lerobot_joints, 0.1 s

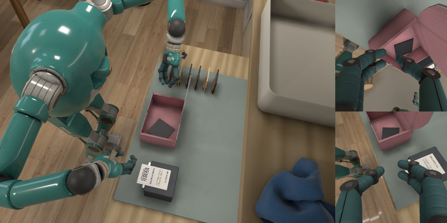R joints 1 77 44 117 120 -84 45, 374 -349 986, 23 64 -73, 94 -34 0, 24, tips 0 -21 145, 12 20 147, -12 20 147. L joints 106 67 -68 119 -76 63 34, 436 37 950, 2 -48 -87, 75 -57 33, 17, tips 0 17 145, 12 -17 146, -12 -17 146. Torso joints 405. Base. Camera 538 -650 1828, -7 53 -85, 97 23 7
{"right_j1.pos": 1.0, "right_j2.pos": 77.2, "right_j3.pos": 44.4, "right_j4.pos": 116.8, "right_j5.pos": 120.3, "right_j6.pos": -84.4, "right_j7.pos": 44.6, "right_grip.pos": 19, "right_thumb_x.pos": 0.0, "right_thumb_y.pos": -21.2, "right_thumb_z.pos": 145.5, "right_index_x.pos": 11.5, "right_index_y.pos": 20.0, "right_index_z.pos": 146.7, "right_middle_x.pos": -11.5, "right_middle_y.pos": 20.0, "right_middle_z.pos": 146.7, "left_j1.pos": 105.7, "left_j2.pos": 67.1, "left_j3.pos": -68.3, "left_j4.pos": 119.2, "left_j5.pos": -76.0, "left_j6.pos": 62.7, "left_j7.pos": 33.7, "left_grip.pos": 13, "left_thumb_x.pos": 0.0, "left_thumb_y.pos": 17.4, "left_thumb_z.pos": 144.9, "left_index_x.pos": 11.5, "left_index_y.pos": -16.6, "left_index_z.pos": 146.2, "left_middle_x.pos": -11.5, "left_middle_y.pos": -16.7, "left_middle_z.pos": 146.3, "t1.pos": 405.3, "forward.pos": 0.0, "left.pos": 0.0, "turn_left.pos": 0.0}

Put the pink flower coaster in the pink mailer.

{"right_j1.pos": 0.9, "right_j2.pos": 77.2, "right_j3.pos": 44.1, "right_j4.pos": 116.7, "right_j5.pos": 120.2, "right_j6.pos": -84.3, "right_j7.pos": 44.6, "right_grip.pos": 19, "right_thumb_x.pos": 0.0, "right_thumb_y.pos": -21.6, "right_thumb_z.pos": 145.8, "right_index_x.pos": 11.5, "right_index_y.pos": 19.5, "right_index_z.pos": 147.0, "right_middle_x.pos": -11.5, "right_middle_y.pos": 19.5, "right_middle_z.pos": 147.0, "left_j1.pos": 98.9, "left_j2.pos": 79.5, "left_j3.pos": -65.2, "left_j4.pos": 119.9, "left_j5.pos": -64.8, "left_j6.pos": 59.9, "left_j7.pos": 31.6, "left_grip.pos": 10, "left_thumb_x.pos": 0.0, "left_thumb_y.pos": 16.4, "left_thumb_z.pos": 144.9, "left_index_x.pos": 11.5, "left_index_y.pos": -15.6, "left_index_z.pos": 146.2, "left_middle_x.pos": -11.5, "left_middle_y.pos": -15.7, "left_middle_z.pos": 146.3, "t1.pos": 406.2, "forward.pos": -0.1, "left.pos": -0.2, "turn_left.pos": 0.0}
